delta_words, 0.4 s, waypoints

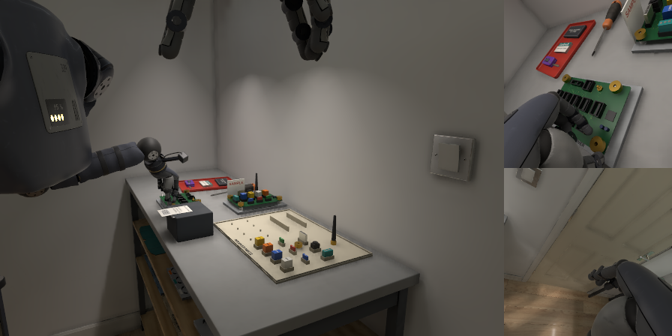R -9 -39 303, 0 100 0, 100 0 6, 96, tips 15 -12 123, 21 106 124, 4 106 125, -13 107 122, -28 104 102. L -277 361 1124, 1 100 0, -18 0 -98, 15, tips 16 -26 124, 16 -67 125, 7 -45 68, -9 -40 61, -22 -39 55. Base. Camera 414, 0 21 98, 100 0 0

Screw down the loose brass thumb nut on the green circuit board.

R right 0 L left 1 ccw 39 open 1t500501500i500499500m499500503r499500503l501501503 B500500500
